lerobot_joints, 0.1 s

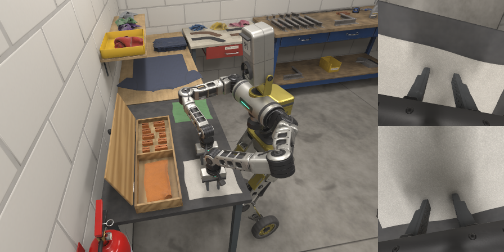R joints 88 6 -98 99 86 -83 16, 352 51 833, 0 0 -100, 97 -23 0, 40. L joints 110 49 -126 115 -86 66 -42, 395 214 833, 0 -1 -100, 97 -23 0, 40. Torso joints 341. Base. Camera 720 873 1793, -25 -74 -62, -93 36 -5
{"right_j1.pos": 87.6, "right_j2.pos": 6.2, "right_j3.pos": -97.5, "right_j4.pos": 98.9, "right_j5.pos": 86.3, "right_j6.pos": -82.8, "right_j7.pos": 16.4, "right_grip.pos": 37, "left_j1.pos": 110.2, "left_j2.pos": 49.2, "left_j3.pos": -125.7, "left_j4.pos": 114.8, "left_j5.pos": -85.8, "left_j6.pos": 66.2, "left_j7.pos": -42.5, "left_grip.pos": 37, "t1.pos": 341.0, "forward.pos": 0.0, "left.pos": 0.0, "turn_left.pos": 0.0}

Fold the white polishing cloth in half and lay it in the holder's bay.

{"right_j1.pos": 87.4, "right_j2.pos": 6.1, "right_j3.pos": -97.7, "right_j4.pos": 98.6, "right_j5.pos": 86.3, "right_j6.pos": -82.7, "right_j7.pos": 16.2, "right_grip.pos": 37, "left_j1.pos": 109.8, "left_j2.pos": 49.0, "left_j3.pos": -125.7, "left_j4.pos": 114.5, "left_j5.pos": -85.7, "left_j6.pos": 66.0, "left_j7.pos": -42.7, "left_grip.pos": 37, "t1.pos": 340.1, "forward.pos": 0.0, "left.pos": 0.0, "turn_left.pos": 0.0}
